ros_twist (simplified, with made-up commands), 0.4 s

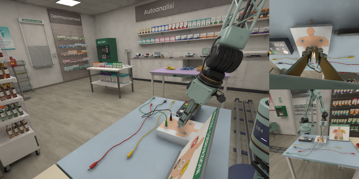R 658 133 84, 29 -29 -91, 69 72 -1, 10. Camera 849 729 451, 7 -95 -30, -100 -5 -6

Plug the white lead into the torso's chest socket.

twist: {linear: {x: 0.000, y: 0.000, z: -0.036}, angular: {x: 0.00, y: 0.00, z: 0.00}}
gripper: {position: 0.000}
